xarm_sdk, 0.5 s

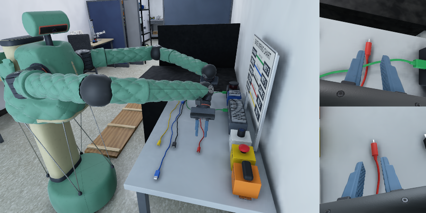R 950 -194 59, 1 -64 -77, -100 -2 0, 28. L 966 370 66, 4 65 -76, 100 -5 0, 28. Base. Camera 978 -941 586, -25 85 -46, 97 26 -4
right.set_servo_cartesian([950.4, -193.6, 59.4, 179.8, -39.7, -88.7])
right.set_gripper_position(215)
left.set_servo_cartesian([965.8, 370.5, 65.9, 179.6, -40.5, 87.2])
left.set_gripper_position(216)
base.move(0.0, 0.0, 0.0)

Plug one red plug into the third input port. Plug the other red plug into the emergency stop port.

right.set_servo_cartesian([947.4, -202.4, 59.0, 180.2, -40.2, -91.4])
left.set_servo_cartesian([958.9, 369.5, 58.9, 179.7, -40.5, 89.7])
base.move(0.1, -0.1, 0.0)
